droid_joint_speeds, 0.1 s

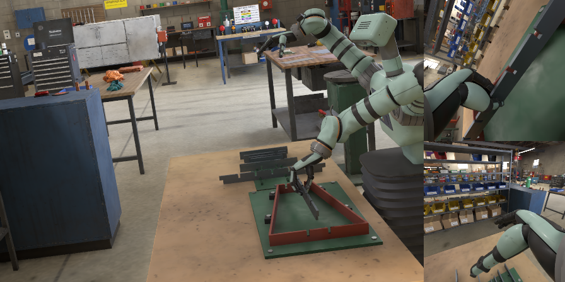R joints 146 62 -82 110 -134 102 -75, 503 -42 431, 54 51 -67, 75 -66 10, 81, tips 13 -10 103, 18 89 104, 3 90 105. L joints 18 121 -24 123 68 -45 73, 468 458 80, 7 25 -97, -99 -7 -9, 1, tips 12 -34 104, 17 -47 105, 3 -48 105. Torso joints 178. Base. Camera 587 1932 646, 8 -96 -25, -99 -5 -13

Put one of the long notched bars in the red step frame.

[0.00, 0.00, 0.00, 0.00, 0.00, 0.00, 0.00, 0.00, 0.000, 0.000, 0.000, 0.000, 0.000, 0.000, 0.000, 0.000, 0.000, -0.05, -0.20, 0.05, 0.04, -0.20, -0.17, 0.10, 1.00, 0.000, 0.000, 0.000, 0.000, 0.000, 0.000, 0.000, 0.000, 0.000, 0.000, 0.000, 0.000, 0.00]
